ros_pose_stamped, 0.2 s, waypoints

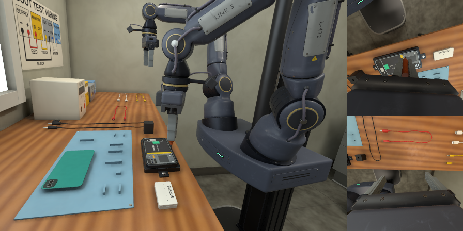R 362 -361 1070, 0 0 -100, 0 -100 0, 110. L 390 129 900, 0 0 -100, 45 89 0, 14. Camera 550 571 1085, -33 -90 -27, -94 32 7
right_pose: {position: {x: 0.3620, y: -0.3608, z: 1.0695}, orientation: {x: -1.000, y: 0.000, z: 0.001, w: 0.000}}
right_gripper: {position: 0.1100}
left_pose: {position: {x: 0.3896, y: 0.1290, z: 0.8995}, orientation: {x: -0.230, y: -0.973, z: 0.000, w: 0.002}}
left_gripper: {position: 0.0135}

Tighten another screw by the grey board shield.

right_pose: {position: {x: 0.3619, y: -0.3608, z: 1.0696}, orientation: {x: -1.000, y: 0.000, z: 0.001, w: 0.000}}
left_pose: {position: {x: 0.3901, y: 0.1295, z: 0.8990}, orientation: {x: -0.489, y: -0.872, z: 0.000, w: 0.002}}
left_gripper: {position: 0.0004}
